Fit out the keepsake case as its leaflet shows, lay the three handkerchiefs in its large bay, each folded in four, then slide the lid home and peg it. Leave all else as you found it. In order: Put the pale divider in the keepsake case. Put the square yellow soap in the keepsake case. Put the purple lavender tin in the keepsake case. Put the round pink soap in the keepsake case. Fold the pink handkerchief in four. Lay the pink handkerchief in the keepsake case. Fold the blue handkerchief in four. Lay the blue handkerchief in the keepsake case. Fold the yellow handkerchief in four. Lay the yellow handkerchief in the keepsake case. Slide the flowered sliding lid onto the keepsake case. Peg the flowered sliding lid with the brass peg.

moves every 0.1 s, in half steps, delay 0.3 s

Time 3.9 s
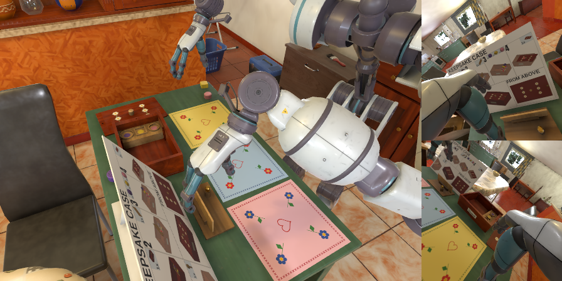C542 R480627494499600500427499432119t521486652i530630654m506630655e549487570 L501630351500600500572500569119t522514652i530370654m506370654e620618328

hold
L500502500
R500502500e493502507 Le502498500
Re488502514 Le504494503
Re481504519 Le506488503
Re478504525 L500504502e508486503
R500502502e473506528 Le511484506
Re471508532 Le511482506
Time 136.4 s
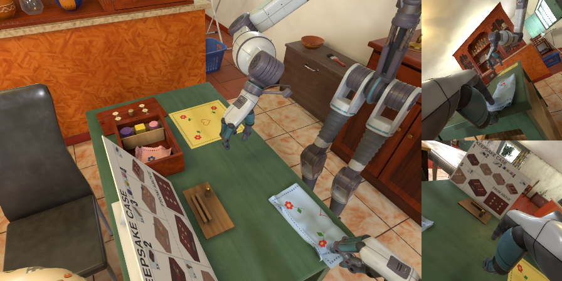C542 R521652415500600499417500444033t521521653i522594655m509554593e537608547 L585671328458582540559558444007t522464653i524426655m509446592e700621361

L498492506493500494500t500495500i501505500
L498494506493500494500t499495500i500505499
L498494506493500494500t500500499i500505499
Lt500497499
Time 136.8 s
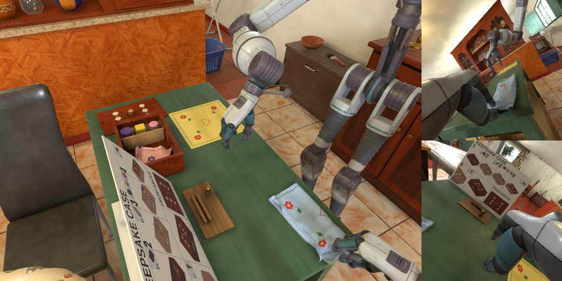C542 R521652415500600499417500444033t521521653i522594655m509554593e537608547 L585669329461584538561554442000t522458653i525432655m509446592e702620360

L499500502499500498500t501493498i501507498m500500497
Lt501490498i501508498m500501496
Lt501490497i502509497m500500496
Lm500500496
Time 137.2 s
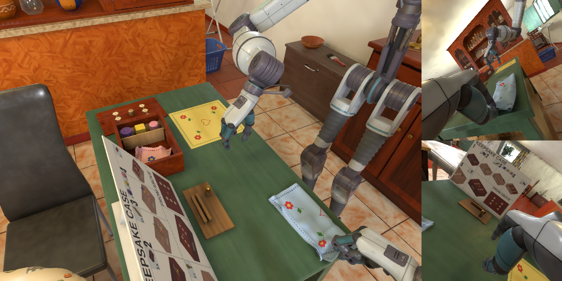C542 R521652415500600499417500444033t521521653i522594655m509554593e537608547 L585668329464587534563550440000t521456653i525437655m509446592e704619359

Lm500500496
Lm500500496
Li501509497m500500496
L498496501497500497500m500500496
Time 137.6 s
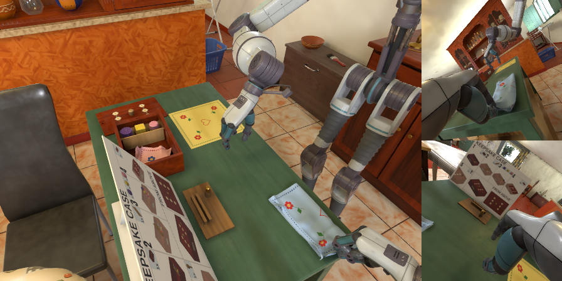C542 R521652415500600499417500444033t521521653i522594655m509554593e537608547 L585668329465587534563549440000t522454653i526437655m509446588e704619359

L496488507493500494500t500490498m500500496
L491472516485500485500i501509497m500499497
L483456529476502476500t500489497i501510496
L472442546469504470500m500498499
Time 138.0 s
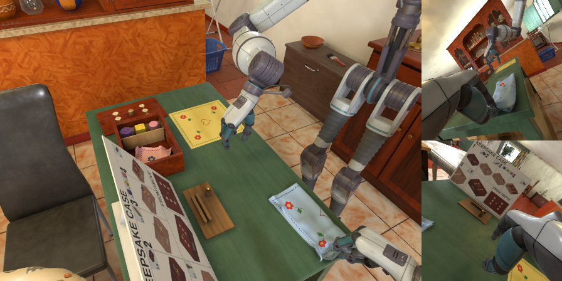C542 R521652415500600499417500444033t521521653i522594655m509554593e537608547 L585668330465587534564549440000t522454653i526438655m509446582e704619359

L462438566468506468500m500499499
L454444578470508468500
L450454586471508471500
L449468591470508473500
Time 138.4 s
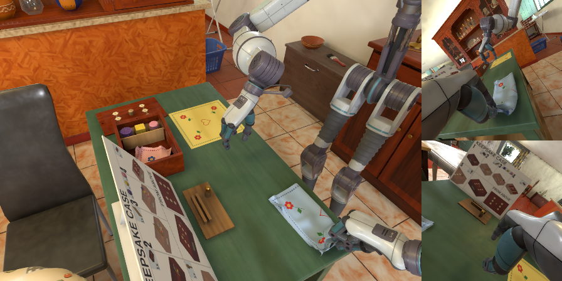C542 R521651415500600499417500444033t521521653i522594655m509554593e537608547 L582661334479596520568529433000t520453653i525436655m509445579e706614354

L448482593472510475500
L448496595472510475500
L448510595470510475500
L451522592468508474500
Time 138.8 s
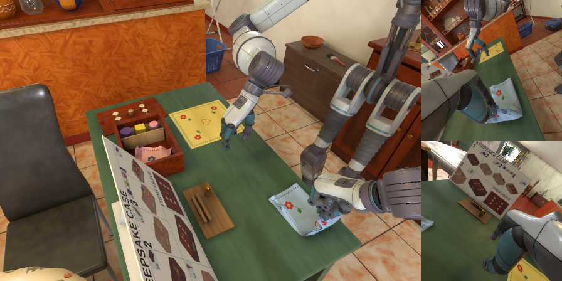C542 R521652415500600499417500444033t521521653i522594655m509554593e537608547 L573652350500600500568499427000t520452653i525436655m509444579e697610349

L454534580468508474500
L462542566471506477500
L470546554475506480500
L481544538481504486500
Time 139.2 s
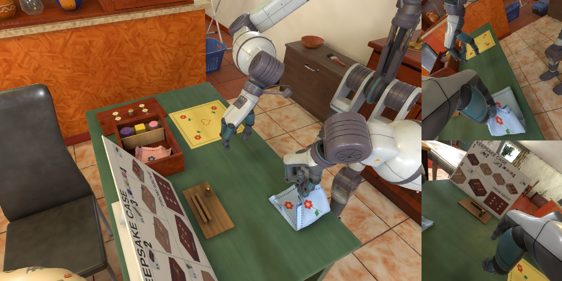C542 R521652415500600499417500444033t521521653i522594655m509554593e537608547 L564653368517596478561472426000t520452653i525436655m509444578e677611350

L489536524490502493500
L497526512
L498512506
hold
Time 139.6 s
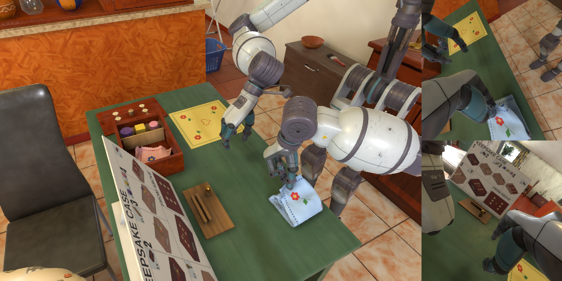C542 R521652415500600499417500444033t521521653i522594655m509554593e537608547 L558661379529587461552451430000t519453653i525436655m509444578e660613356

hold
hold
hold
hold
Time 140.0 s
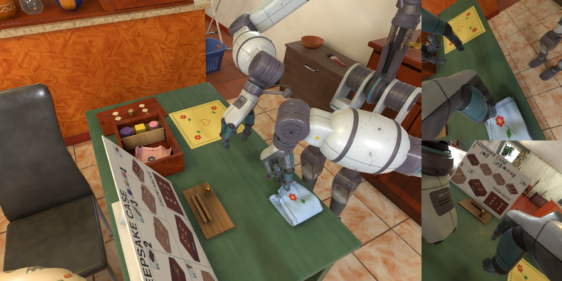C542 R521652415500600499417500444033t521521653i522594655m509554593e537608547 L557665380530586459552449431000t519453653i525436655m509444578e659614357

hold
Lt502500500i500500499m500501504
Lt502516501i498481502m500500507
Lt502525500i496470500m500501512
Lt501523500i497473500m500501510
Lm500501505
Lm500500503
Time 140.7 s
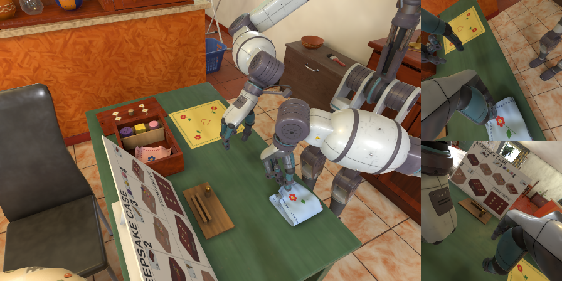C542 R521652415500600499417500444033t521521653i522594655m509554593e537608547 L557665380530586460552450431005t521461654i524426656m509445584e659614357

hold
hold
hold
hold
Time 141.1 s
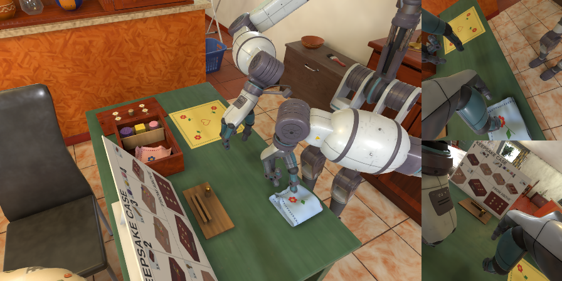C542 R521652415500600499417500444033t521521653i522594655m509554593e537608547 L557665380530586460552450431033t521479653i522405655m509446593e659614357

hold
L499500502
L496500505505500504500
L494500513514500510500
L490498520524500517500
L488496528533500524500
L488484528541500531500
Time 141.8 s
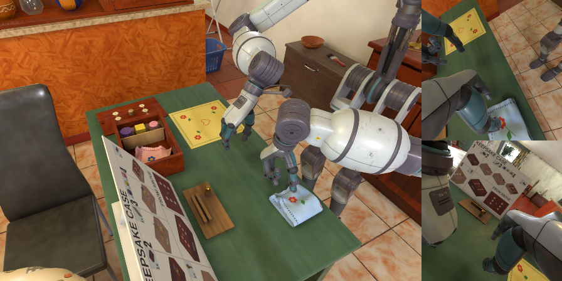C542 R521652415500600499417500444033t521521653i522594655m509554593e537608547 L556665382528589463553454429033t521479653i522405655m509446593e661615357

L497470518542498533500
L521448479532486526500
R502500499 L546440442518472516500
R513500491 L566454417508456509500
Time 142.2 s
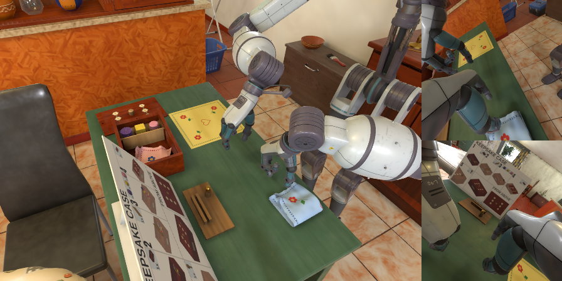C542 R521652415500600499417500444033t521521653i522594655m509554593e537608547 L554663387513598483559479422033t521479653i522405655m509446593e667618359

R529502479 L574478409505444506500
R555504462502498499500 L580492404501438502500
R579504444503496497500e514532431 L578492402501436502500
R598506428505496497500e520536410 L578492402499438502500
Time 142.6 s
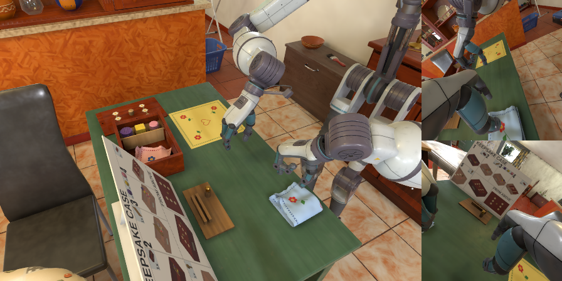C542 R522652414500600499417500444033t521521653i522594655m509554593e537609546 L562653377503600496576495435033t521479653i522405655m509446593e685617356

R608508421506496495500e528540398 L578494404499438502500e607484512
R614506416506496495500e534540391 L576490403499438502500e599484518
R615506419504496495500e540536391 L575494407499438502500
R615506419503496497500e544532392 L569492412499442502500
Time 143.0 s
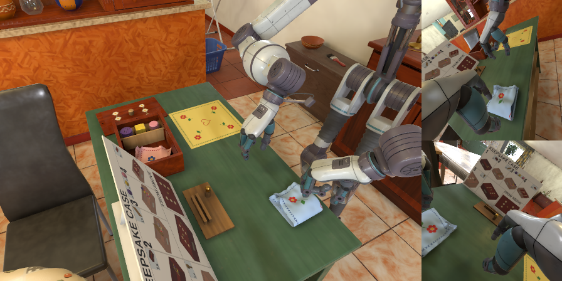C542 R539653403502600501418503442033t521521653i522594655m509554593e540615534 L578652358503600499596497473033t521479653i522405655m509446593e709614355

R610508421503496497500e547526395 L561494424499450502500
R598522428503496497500e549524410 L545496444498464501500
R577528441503498497500e545518432 L526498466498478501500
R552534463e533514459 L510500486498490499500
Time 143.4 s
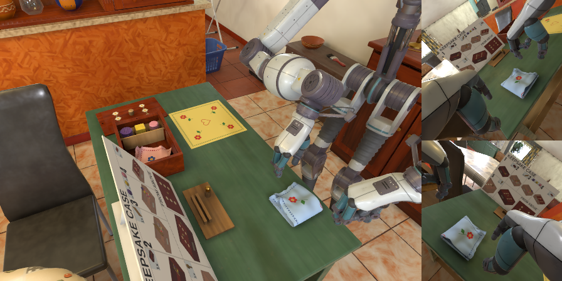C542 R562654386506600504420507440033t521521653i522594655m509554593e548622513 L592650339501600501599499515033t521479653i522405655m509446593e727611359

R526528481 L503500497
R510518495
hold
hold
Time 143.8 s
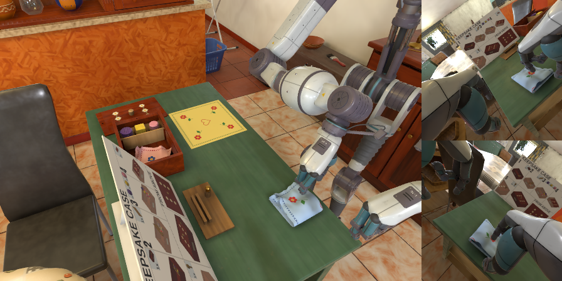C542 R576659376507600506421510439033t521521653i522594655m509554593e556626498 L598650333500600501596500528033t521479653i522405655m509446593e734610361

hold
hold
hold
R496512505501498498500
R495524509
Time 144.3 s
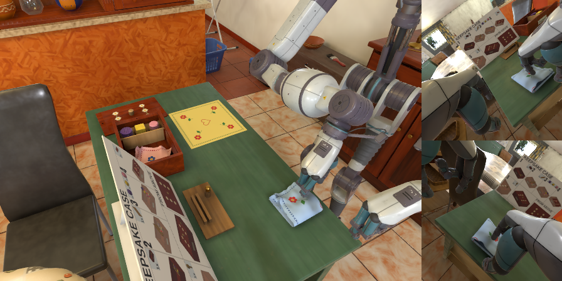C542 R577661376507600506421509439033t521521653i522594655m509554593e557627497 L598649333501600500596499528033t521479653i522405655m509446593e733610361

R495534509
R498534506
R499532502
R500526500
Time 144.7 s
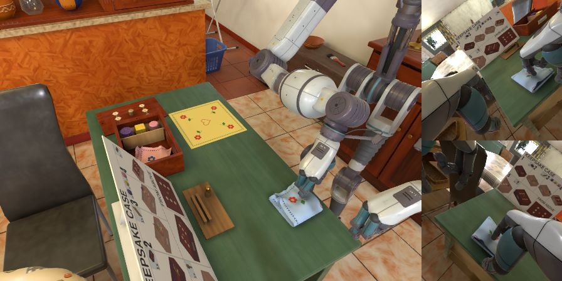C542 R576664377508599506422510439033t521521653i522594655m509554593e557627499 L598650333501600500596499528033t521479653i522405655m509446593e733610361

R500514500
hold
hold
Ri500501500
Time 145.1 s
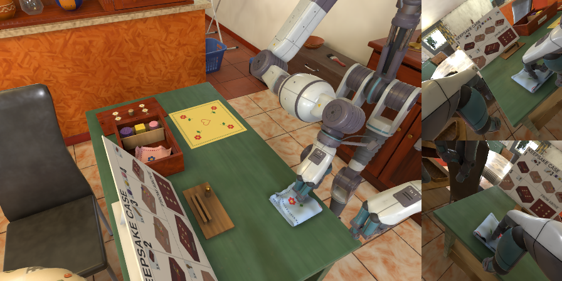C542 R576669377508599506422510439033t521521653i522594655m509554593e559628501 L598649333501600500596499528033t521479653i522405655m509446593e733610361

hold
Ri499501500
hold
Ri499502500
R505504504
R512504508
R522504511
R531504515i500499500
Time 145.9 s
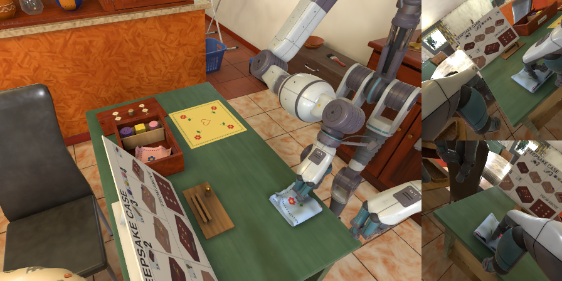C542 R576669377508600506422510439033t521521653i521594655m509554593e559629501 L598649333501600500596499528033t521479653i522405655m509446593e733610361

R536504519
R536504519i500498500
R531504515i500497500
R526504512
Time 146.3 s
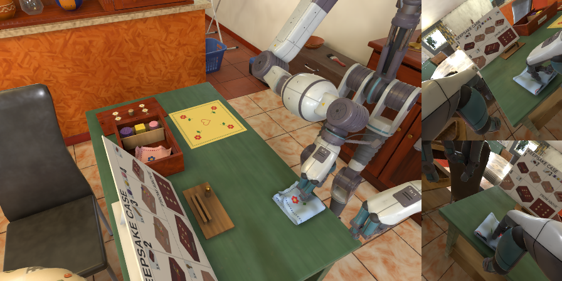C542 R581669380507600506422509439035t522521653i521597655m509554593e561630503 L598650333501600500596499528033t521479653i522405655m509446593e733610361

R516504509
Ri501497500
hold
hold
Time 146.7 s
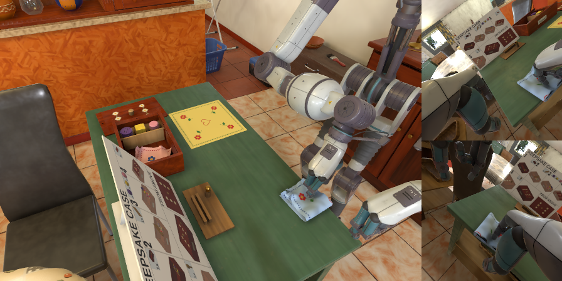C542 R586669382507600506422509439034t522521653i521596655m509554593e563632504 L598649333501600500596499528033t521479653i522405655m509446593e733610361

Ri500497500
R502506501493500508500t500503500i500496500
R502512499478500527500t500505500i500495500
R506516500467500542500i501495500e505508535
R507518498464500546500t500504500i501495500e507508533
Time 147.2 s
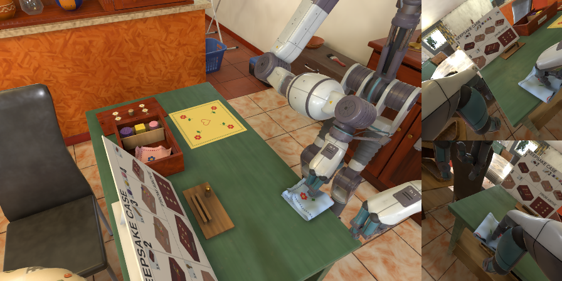C542 R586669382507600505422509439033t522521653i522594655m509554593e564632504 L598649333501600500596499528033t521479653i522405655m509446593e733610361

R506516495464500544500t500504500i501495500e511508526
R506518495468500539500i500496500e515510521
R506516493471500535500t499504500i500496500e513510512
R503516490475500530500t499504500i500496500
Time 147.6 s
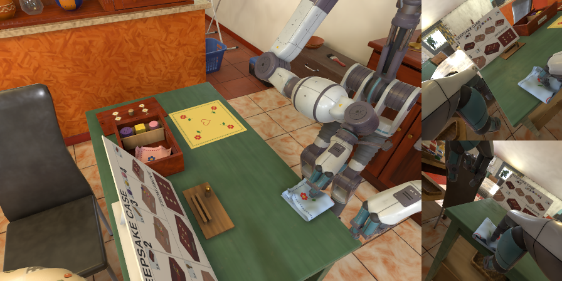C542 R586672381477595482425470441024t522527653i523587655m509554593e565634510 L598649333501600500596500528033t521479653i522405655m509446593e733610361

R501512490478498525500t500504500i501496500
R498508493487498515500t500504500i500496500
R497500495494500507500t500505500i500495500
R497492497i500495500
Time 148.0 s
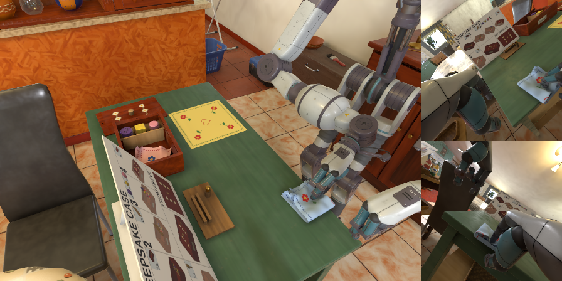C542 R586674378459585467433447448018t521531653i523583655m509554593e567635512 L598649333501600500596499528033t521479653i522405655m509446593e733610361

R498488499t500504500i501495500
R499484502t500504500i501495500
R501482502t500504500i501495500
R498482499502500499500t500504500i500495500e490494497
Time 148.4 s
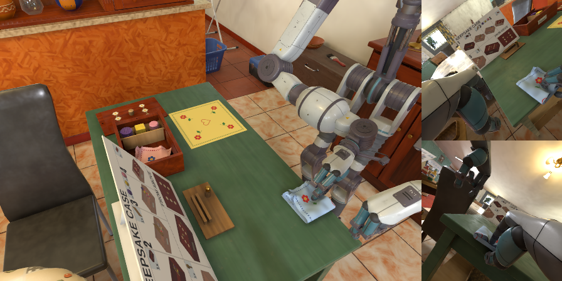C542 R585673377455581464435442450010t521536653i523578655m509554593e568636512 L598649333501600500596499528033t521479653i522405655m509446593e733610361

R496486499503500497500t500505500i500495500e489492495
R492490498506500495500t500505500i501495500
R494494498506500493500t500505500i501495500
R494492498507500492500t499500500i501495500
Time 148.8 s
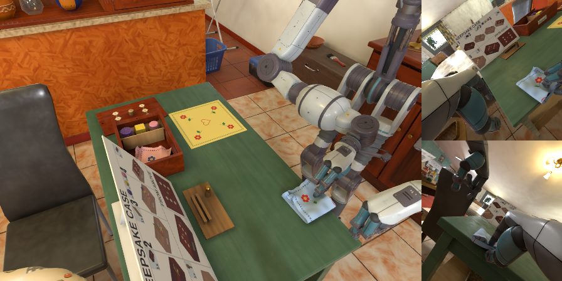C542 R585670378455582464435443450002t522541653i524572655m509554593e568635512 L598649333501600500596499528033t521479653i522405655m509446593e733610361

R493492496504500493500i500495499
R493496496504500495500i501494499
R496500499503500497500t500504499i500498499
Rt501509498i501495498m500500497
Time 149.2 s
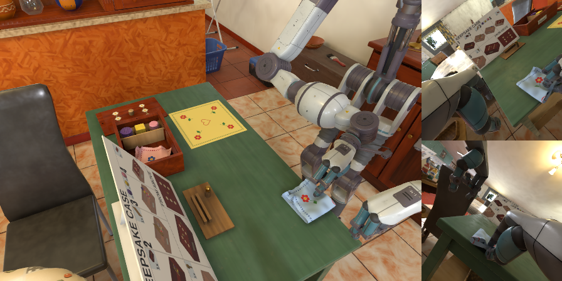C542 R584668377460586468432448448000t521543654i525565655m509554593e566634511 L598649333501600500596499528033t521479653i522405655m509446593e733610361

Rt501513497i501491497m500499496
Rt502513496i502489496
Rm500500496
Ri502489496m500500496
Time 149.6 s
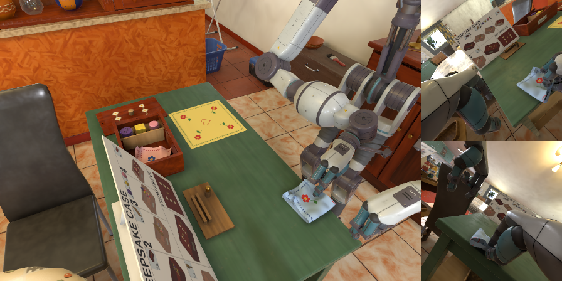C542 R583668377461587469431450447000t521545653i525564655m509554591e565634511 L598649333501600500596499528033t521479653i522405655m509446593e733610361

Rm500500496
Rt501513496m500500496
Rm500500496
Rm500500496
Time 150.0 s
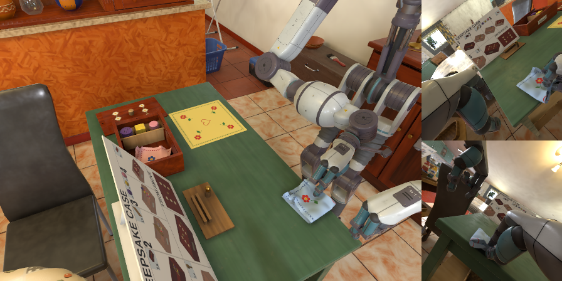C542 R583668377461587469431450447000t521545653i525564655m509554586e565634511 L598649333501600500596499528033t521479653i522405655m509446593e733610361

Rm500500497
R499498498501500498500m500501497
R495488496503500497500
R488470492506500495500m500502499
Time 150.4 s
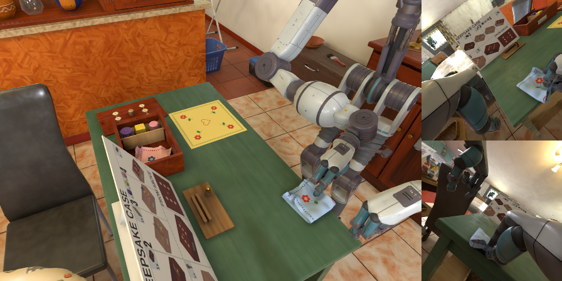C542 R583668377461587469431450447000t521545653i525564655m509554581e565634511 L598649333501600500596499528033t521479653i522405655m509446593e733610361

R477444487509500490500e475484480
R466422482512500487500e465476471
R456404479513500483500e461470464
R447398481516500482500e461468462
